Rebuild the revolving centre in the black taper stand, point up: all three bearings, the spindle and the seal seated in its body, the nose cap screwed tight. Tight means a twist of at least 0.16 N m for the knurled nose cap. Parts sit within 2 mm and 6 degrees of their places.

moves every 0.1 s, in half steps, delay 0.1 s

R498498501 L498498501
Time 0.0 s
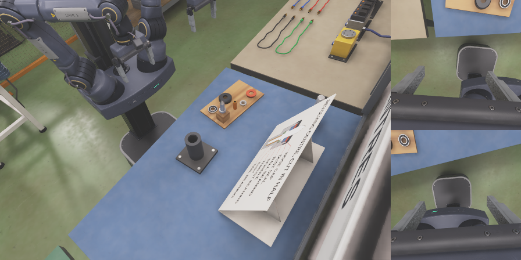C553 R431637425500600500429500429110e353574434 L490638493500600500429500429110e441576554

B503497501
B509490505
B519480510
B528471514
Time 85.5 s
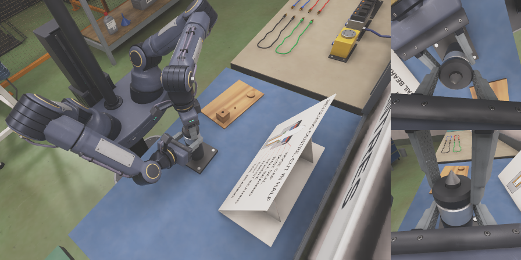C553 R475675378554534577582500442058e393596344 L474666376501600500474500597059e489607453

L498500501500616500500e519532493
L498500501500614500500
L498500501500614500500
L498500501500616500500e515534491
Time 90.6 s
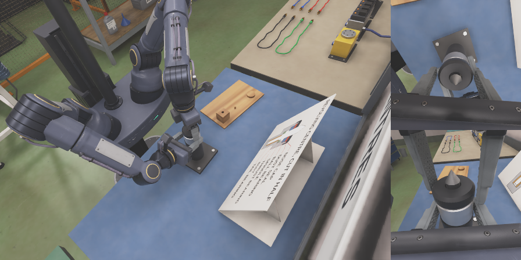C553 R475675378554534577582500443058e393596344 L474666376500600501564501423067e469589452

L499500503500386500500
L499498503499388498500e481490495
L499498503499410498500
L499498503498456501500
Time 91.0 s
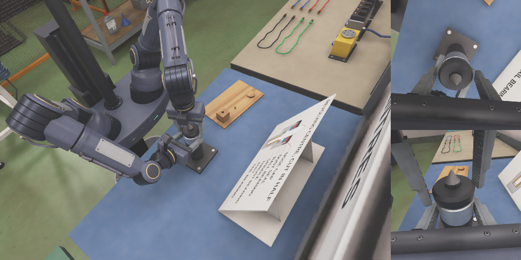C553 R475675378554534577582500443058e393596344 L474666376500600500599500484067e465586451

hold
hold
L498500501500500500481
hold
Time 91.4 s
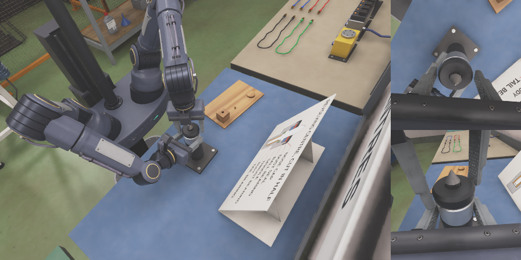C553 R475675378554534577582500443058e393596344 L474666376499600500600501495067e464586452

hold
hold
hold
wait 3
L499498503499548498500
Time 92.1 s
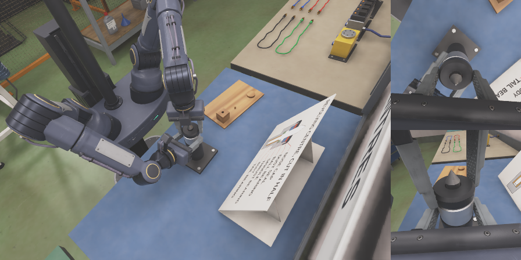C553 R475675378554534577582500443058e393596344 L474666376499600500600501495059e464586451

L499498503499594498500
L499498503499614498500
L499498503499616498500e528516504
L499498503499616498500
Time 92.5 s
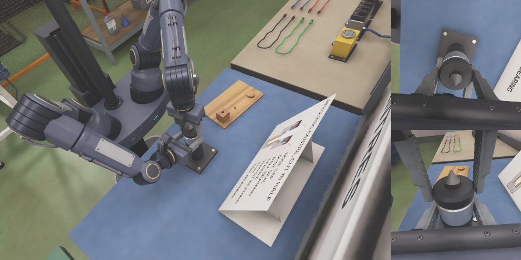C553 R475675378554534577582500443058e393596344 L474666376499600500583501445059e467587452

L499498503499616498500
L501498502499614498500e527520502
L501498502500616500500
L501498502500616500500
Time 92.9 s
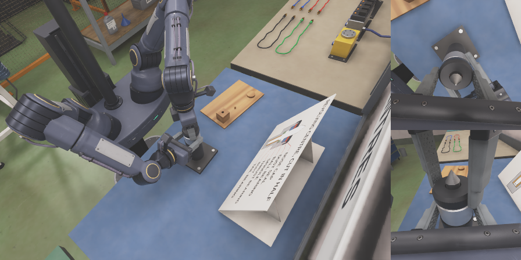C553 R475675378554534577582500443058e393596344 L474666376500600501516501401059e473591453

L501496502497614499500
L501496502497614499500e527522502
L501496502500614500500
L500496500500614500500
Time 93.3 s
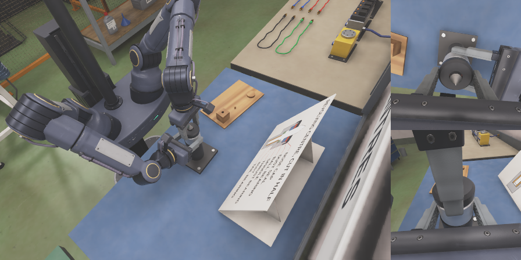C553 R476675378554534577582501442058e393596344 L474666377500600501429500430059e479596454

R499496503499500498500 L500496500500614500500e525524499
L498496501498614501500
L500496500498616501500
L498496501498616501500e524528497
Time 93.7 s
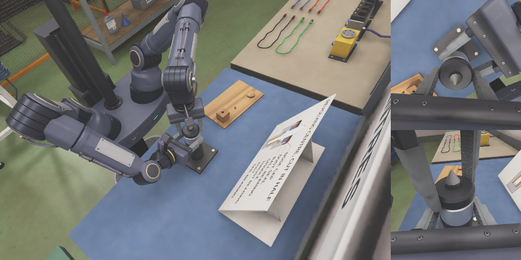C553 R476675378554534577582501442058e393596344 L474666377500600501400500495059e483600454

L498496501500614500500
L498496501500614500500
L498496501498614501500e523532495
L498496501498616501500
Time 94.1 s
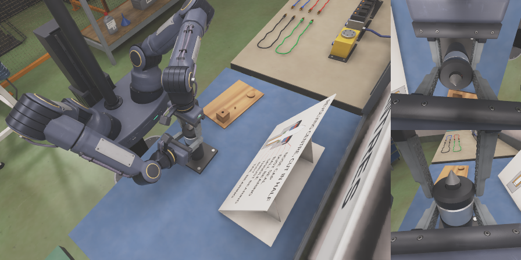C553 R476675378554534577582501442058e393596344 L474666376501600500429500571059e487604454

L497496502500616500500
L497496502500614500500e518530491
L497496502501614502500
L497494502501618502500
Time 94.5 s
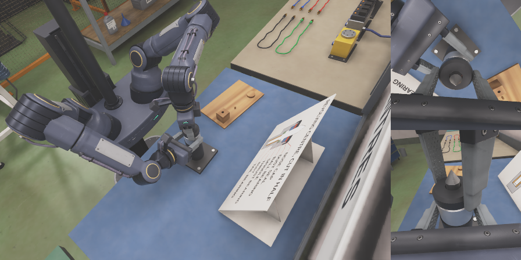C553 R475675378554534577582500442058e393596344 L474667376501600499516501599059e493612453

L497494502500614500500e514530489
L497494502500616500500
L498494504500616500500e512530488
L498494504500614500500
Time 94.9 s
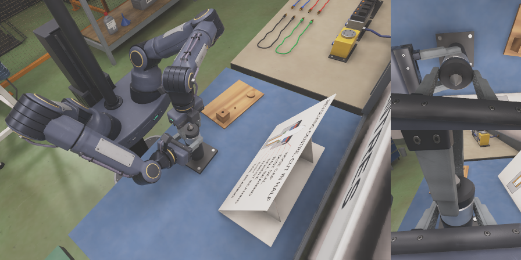C553 R475675378554534577582500443058e393596344 L474667376500600499578501562059e495617452

L499494503500608500500e510528489
L499494503500570500500
L499494503500526500500
hold
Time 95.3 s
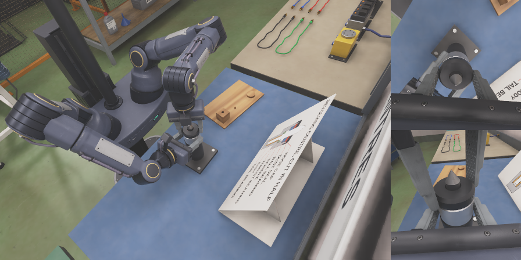C553 R475675378554534577582500442058e393596344 L474667376499600500600501496059e497622450

hold
L499494503500500500514
L499494503500500500508
hold
hold
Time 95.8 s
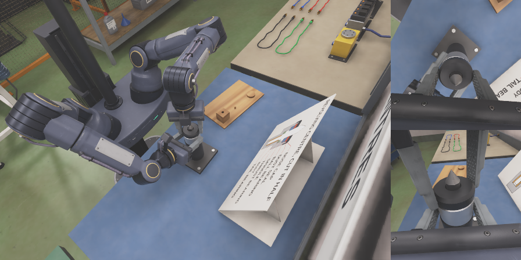C553 R475675378554534577582500442058e393596344 L474666376499600500600501495072e497622450

hold
hold
L499500503500492500500
L499500503500452500500
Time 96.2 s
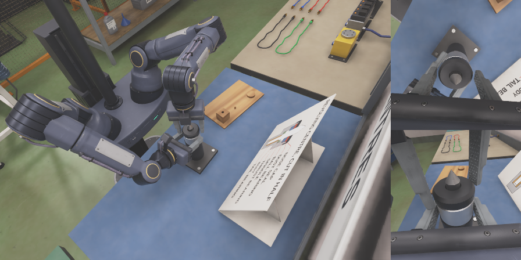C553 R475675378554534577582500442058e393596344 L474666376499600500600501495067e497622450

L497500502502410499500e491480505
L497498502500392500500
L499498503500386500500e489476505
L499498503500384500500
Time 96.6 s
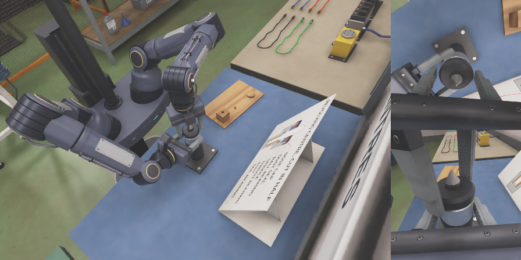C553 R475675378554534577582500442058e393596344 L474666376500600500589500546067e495618451

L498498501500386500500e488476503
L498496501499386498500
L499498503500386500500e486476504
L499498503500384500500
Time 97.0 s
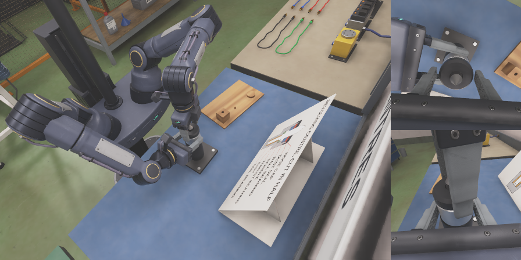C553 R475675378554534577582500442058e393596344 L474666376500600500525500597067e492612452

L499498503500384500500
L499498503500386500500e484476501
L499498503500386500500
L499498503500386500500
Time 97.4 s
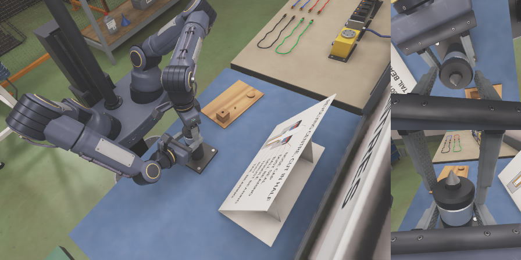C553 R475675378554534577582500442058e393596344 L474666376500600500444500583067e488606453

L498498501500386500500e481478500
L498498501500384500500
L499498503500386500500
L499498503500384500500e479478501
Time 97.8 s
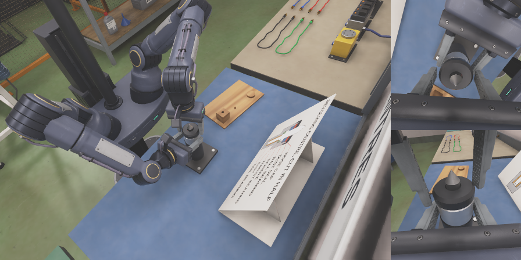C553 R475675378554534577582500443058e393596344 L474666376500600501401500515067e484601454

L498500504500386500500
L499498503500384500500
L499498503500386500500e478480499
L499498503500386500500
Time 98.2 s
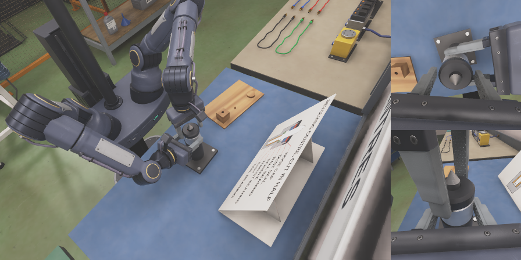C553 R475675378554534577582500442058e393596344 L474666376500600501423500436067e479596454

L497498502500382500500
L498498501499386498500e479484496
L499498503499388498500
L499500503500384500500
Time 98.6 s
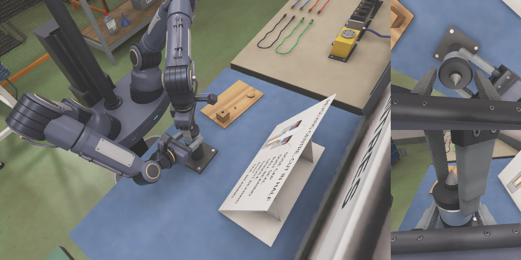C553 R475675378554534577582500442058e393596344 L474666376500600501495501400067e474592453

L498498501498386501500
L499498503500386500500e479488496
L499498503500382500500
L499500503500386500500
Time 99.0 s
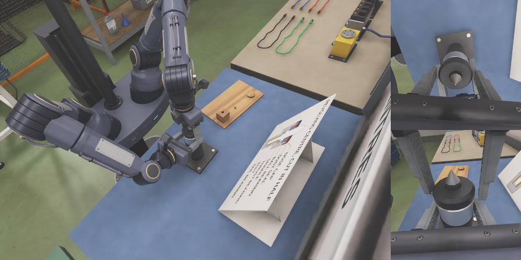C553 R475675378554534577582500442058e393596344 L474666376499600500572501430067e469588452

L499498503499394498500
L499498503499430498500
hold
L499498503500496500500
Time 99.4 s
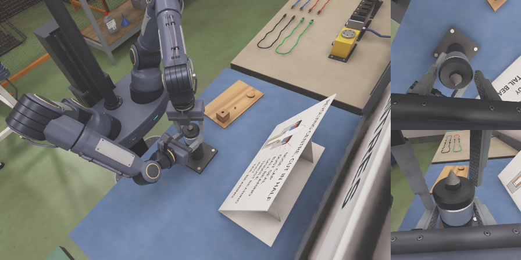C553 R475675378554534577582500442058e393596344 L474666376500600500600500493067e464585451

L499498503500500500481
hold
hold
hold
hold
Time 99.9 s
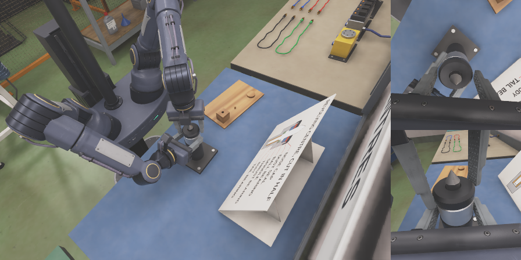C553 R475675378554534577582500442058e393596344 L474666376500600500600500495060e464585451

hold
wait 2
L499498503500548500500e520510502
L499498503500594500500
L499498503500612500500
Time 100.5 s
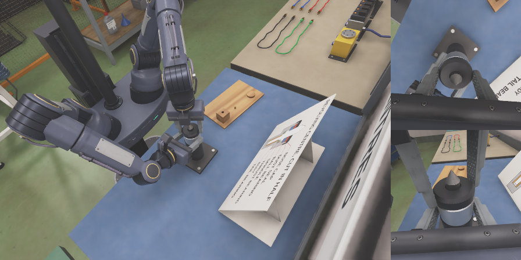C553 R475675378554534577582500442058e393596344 L474666376500600500598500482059e465586452

L499498503500616500500
L499498503500614500500e528518504
L499498503500616500500
L499498503500616500500
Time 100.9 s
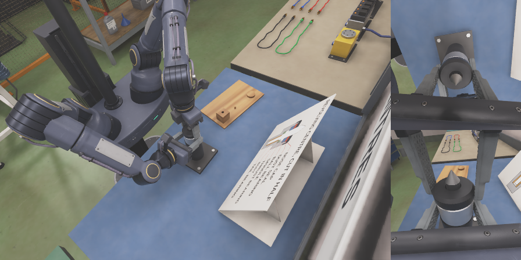C553 R475675378554534577582500442058e393596344 L474666376500600500554500416059e470589453

L499498503500614500500
L499498503500616500500e529524501
L499498503500614500500
L499498503500616500500
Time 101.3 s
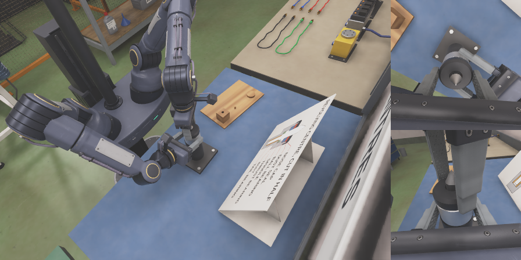C553 R475675378554534577582500442058e393596344 L474666376500600500464500407059e477594454

L499498503500614500500e527524498
L499498503500616500500
L498498501500614500500
L498498501500616500500e524526497
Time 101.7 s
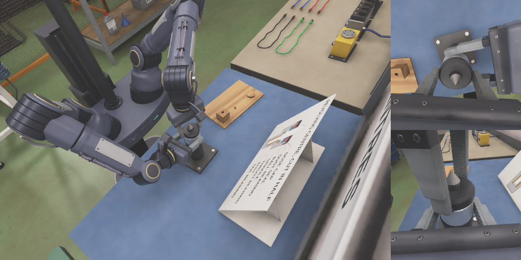C553 R476675378554534577582500442058e393596344 L474666376500600500411500455059e481597454

L498498501500616500500
L498498501500616500500
L498496501500614500500e524530497
L498496501500614500500
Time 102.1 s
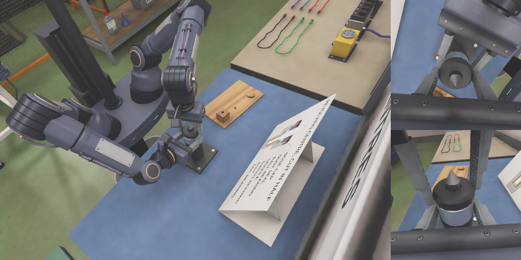C553 R476675378554534577582500442058e393596344 L474666376500600500411500546059e487604454

L498496501500614500500
L498496501498614501500e521530496
L498496501498614501500
L498496501500614500500
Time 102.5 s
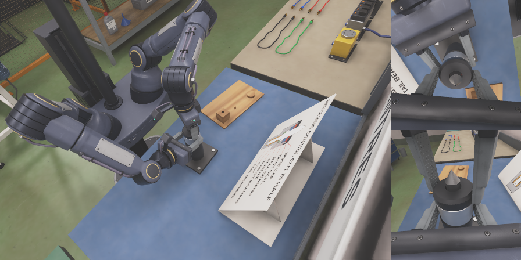C553 R476675378554534577582500442058e393596344 L474666376500600500465500594059e490608453

L498496501500616500500e516530492
L498496501500616500500
L499496503500616500500e516534492
L499496503500616500500
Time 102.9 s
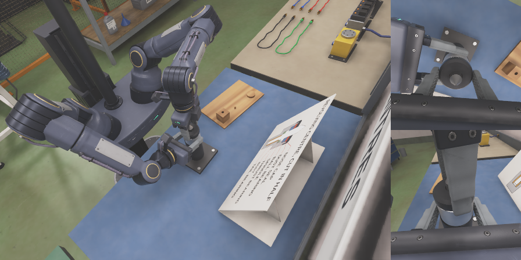C553 R476675378554534577582500442058e393596344 L474666376500600500545500589059e493614452

L499496503500614500500
L499496503500616500500e513530490
L499496503500608500500
L499496503500578500500
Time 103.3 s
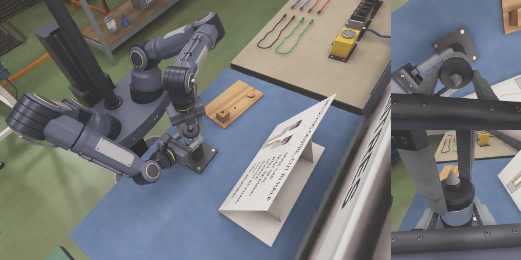C553 R476675378554534577582500442058e393596344 L474667376500600500597500526059e496620451

L499496503500542500500
hold
L499496503500506500500
hold
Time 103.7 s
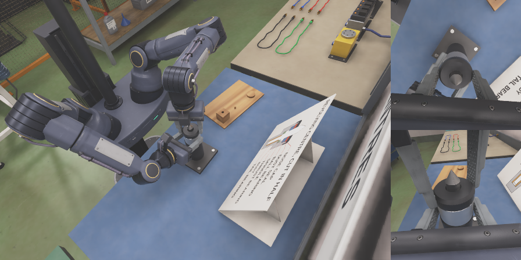C553 R476675378555534576581500442058e393596344 L474666376499600500599501489059e497622450

hold
R499496503499498498514 L499496503500500500515
R499496503501498497511 L499496503500502500510
hold
hold
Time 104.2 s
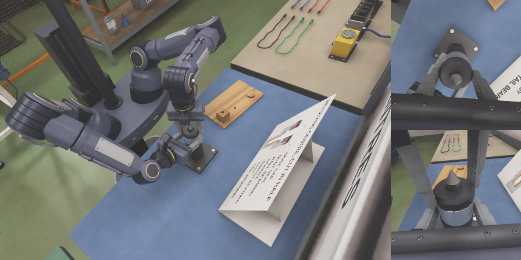C553 R476675378554534577581500442058e393596344 L474666376500600500599500488062e497622450

R498502501498500501500 L497500502500500500500
R498502501
hold
hold
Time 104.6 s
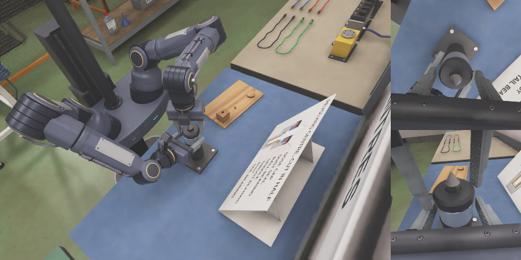C553 R476675379554534577582500442069e393596344 L474666376499600500599501488069e497622450

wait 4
R486492485500500500503 L498476501500496500500
R473484467500500500509e482492502 L498452501500490500505e491482496
R461476449e473486502 L493430504499486498500e483472496
R457472442500500500514 L489420509500482500511e480464498
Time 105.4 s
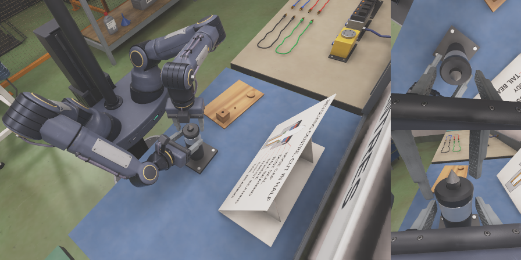C553 R473673375554534577582500442069e391595344 L474662376499600500600501491069e496620450

R454470437 L477420519500478500500e475450509
R455470438 L466428528500476500514e469438522
R462476450 L464446529500480500500e473448521
R472482466 L471462522500486500500
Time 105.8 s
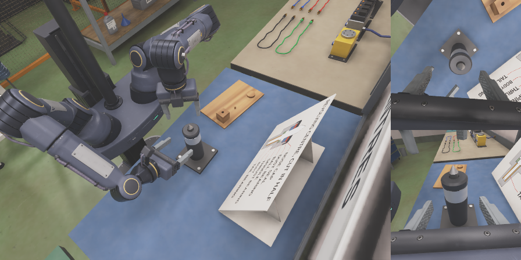C553 R464667362554534577581500442083e383592344 L470646380500600500600500506085e491610452

R488490484 L484482512500492500500
R495496496500500500505 L494492506
hold
hold
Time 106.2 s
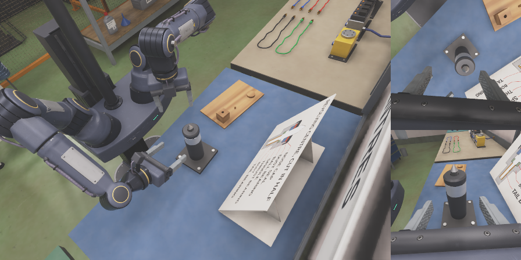C553 R461665357554534577581500442083e381591344 L466641382500600500599500513085e488605454

hold
hold
R499498503500500500497
hold
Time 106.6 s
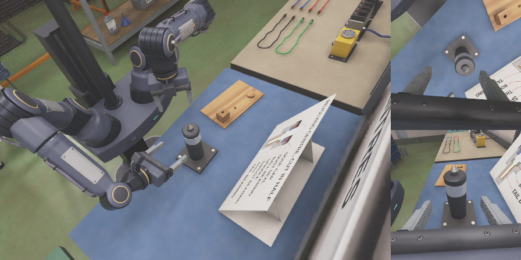C553 R460665357554534577581500442088e381591344 L466641382500600500599500513085e488605454

hold
hold
hold
hold
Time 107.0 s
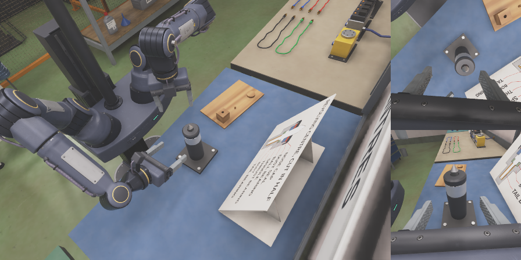C553 R461665357554534577581500442085e381591344 L466641382500600500599500513085e488605454

hold
hold
hold
hold
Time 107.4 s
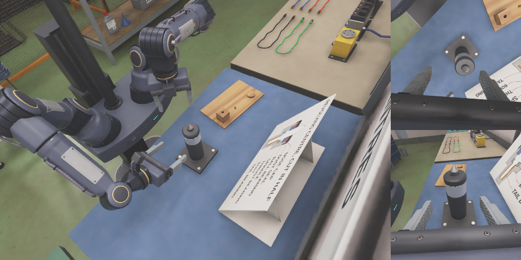C553 R461665357554534577581500442085e381591344 L466641382500600500599500513085e488605454

done
